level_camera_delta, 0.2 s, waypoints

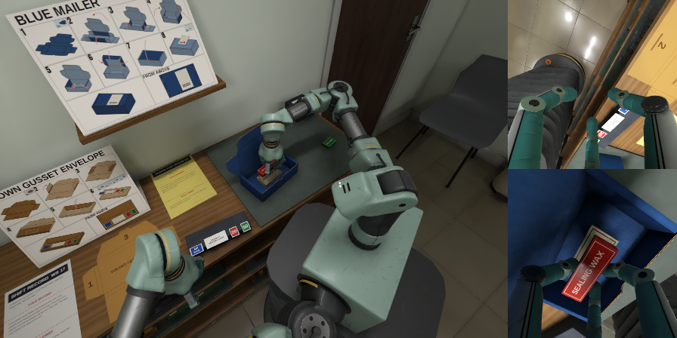R 16 775 644, -5 100 5, 69 7 -72, 33, tips 0 -30 146, 16 14 144, -16 14 143. L -214 681 171, 0 100 0, -100 0 2, 51, tips 0 34 146, 29 -17 146, -29 -17 146. Base. Camera 862, -5 77 64, 100 6 0

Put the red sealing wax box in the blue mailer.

R500528501500500500485t500515495i493491496m506491496 L500500500500500500501t500500500i500500500m500500500 B500500500
